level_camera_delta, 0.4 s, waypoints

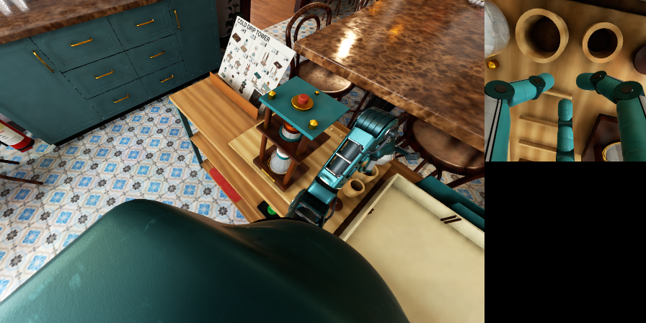R 404 524 321, 14 99 5, -92 15 -35, 31, tips 0 -24 153, 20 12 153, -20 12 153. Base. Head 38 59. Camera 648, 0 85 52, 100 0 0

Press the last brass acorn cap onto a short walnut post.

R513503517500500499501t500500500i500500500m500500500 B500500500
